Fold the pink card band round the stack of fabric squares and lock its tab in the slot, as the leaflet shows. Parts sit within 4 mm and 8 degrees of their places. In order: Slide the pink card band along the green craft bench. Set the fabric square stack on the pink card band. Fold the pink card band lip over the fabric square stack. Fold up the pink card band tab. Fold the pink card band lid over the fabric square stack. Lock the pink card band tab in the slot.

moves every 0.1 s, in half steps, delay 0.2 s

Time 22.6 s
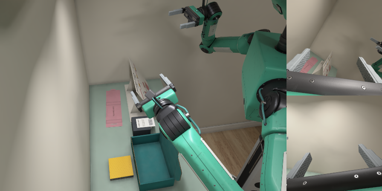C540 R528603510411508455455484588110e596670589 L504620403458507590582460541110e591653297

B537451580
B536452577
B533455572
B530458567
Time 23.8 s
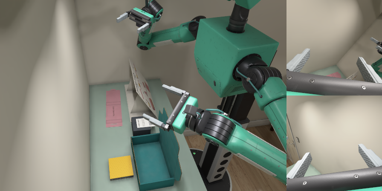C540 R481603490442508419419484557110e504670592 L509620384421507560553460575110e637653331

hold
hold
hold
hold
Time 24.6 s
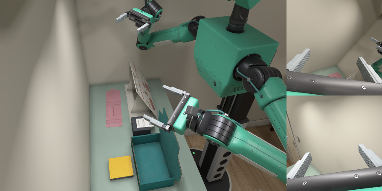C540 R481603490442508419419484557110e505670592 L510620384421507560553460575110e637653331

R456508489513502484460 L484512505500502491460
R438514485519504476460 L476520508498502486460
R421522483527506464460 L470530512496500480460
R413530486533510456460 L468540515496500476461
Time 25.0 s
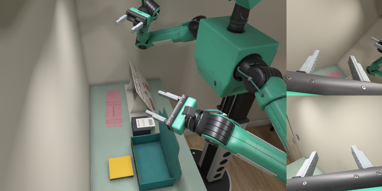C540 R473605487442522421418488557049e500665588 L506623385422513561551457574039e633651329

R416536494536514451470 L471546517496500471500
R427542504538518447500 L478550518495500469500
R441550515536524446500 L486556520494498468500
R455558527532530449500e480452477 L492560521490496466500
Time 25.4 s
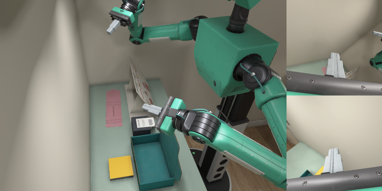C540 R454613485450560437422502563000e491650579 L499633388427530561542449575000e623651328

R470574538529536452500e494450508 L497566523488494465500
R479586547527542455500e504448533 L502572523487492464500
R488600556523546462500e513448551 L510578525487492464500
R496608558519548467500e516472548 L514578521486492466500
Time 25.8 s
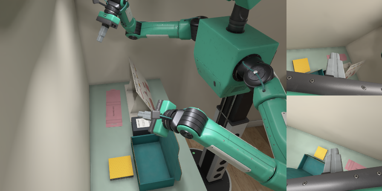C540 R447626490463584461440510579000e489639580 L498646391433549556527446580000e615651329

R503612557515548474500e519494543 L514574516485492468500
R505614552512546479500e517514533 L515572514485490472500
R505614547510542485500 L516568513486492475500
R507614544509542487500 L516566513487492478500
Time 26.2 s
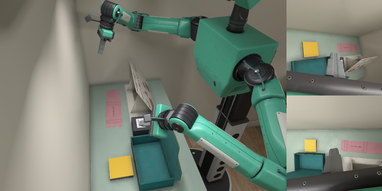C540 R446650502474595484474508596000e493637590 L500662395445570546510451586000e609653330

R506614541507540490500 L513562509486492479500
R505616540508538493500 L513564509487492482500
R504618538507538495500 L513562509487492482500
R504618533506538496500 L513560509488492483500
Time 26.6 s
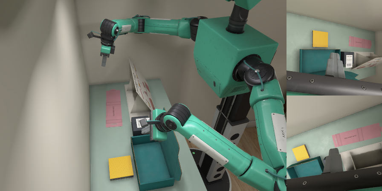C540 R447675512479598497504503600000e497646595 L503677397455582535497459591000e604656331

R501614530508534497500 L511556505489494486500
R499616529507534499500 L511558505488494487500
R498616526506534501500 L509558504488494487500
R496620525506532501500 L509556504488494487500
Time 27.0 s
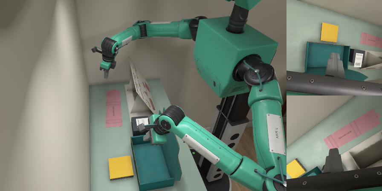C540 R447700518483598508530497595000e500655596 L505690399463589526488468594000e600660333

R494618521506526501500 L507554504490494488500
R493616519504520502500 L504552504493496492500
R492614516502512501500e509536482 L504550504
R491606513 L504548504
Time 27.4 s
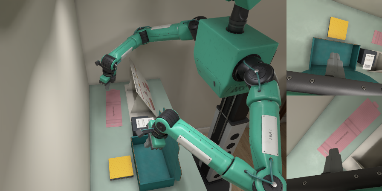C540 R446726524485598516550493586000e503665593 L506702399470594517481477595000e597665336

R492592512 L504540504
R494574508 L503532504
R496550504 L501520503
R498534504 L501514503
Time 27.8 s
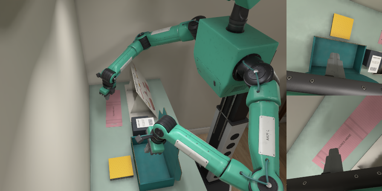C540 R443750527486597517553493584000e504672590 L506713400471594516481478596000e598668337

R499512502
R502502501
L503498499
R502498501
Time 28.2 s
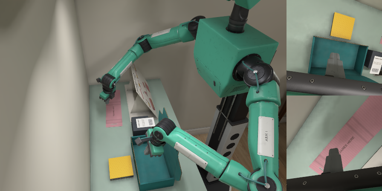C540 R443754527486597517553493584000e505674589 L506715400471594516481478596000e598669337

hold
hold
L504496502
R504496500
hold
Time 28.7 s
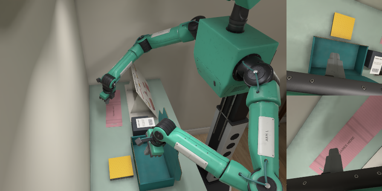C540 R443754527486597517553493584000e505674589 L506715400471594516481478596000e598669337

hold
hold
Re491488496
Re479468496
Re471454495
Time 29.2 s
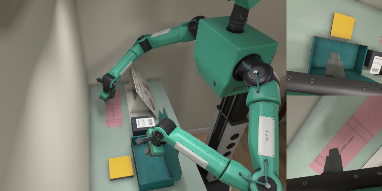C540 R443754527486597517553493585000e504673589 L506714400471594516481478596000e599669337

Re470450492
Re470452488
R502498501e471450486
R503498499e471452481
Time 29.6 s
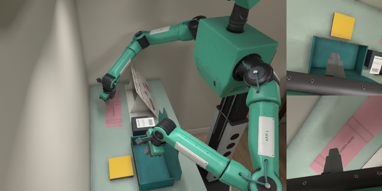C540 R443754527485597517553493585000e499662588 L506714400471594516481478596000e599669337

Re472450479
Re472450475
Re475450474
Re475450470
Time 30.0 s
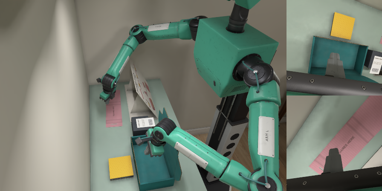C540 R443754527485597517553493584000e493651585 L506715400471594516481478596000e599669337

Re478452469
Re484466474
hold
hold
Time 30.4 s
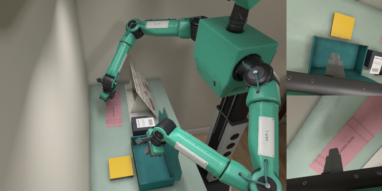C540 R443754527485597517553493585000e489641580 L506714400471594516481478596000e599669337

hold
Le493488496
Le488466487
L502498501e484452483
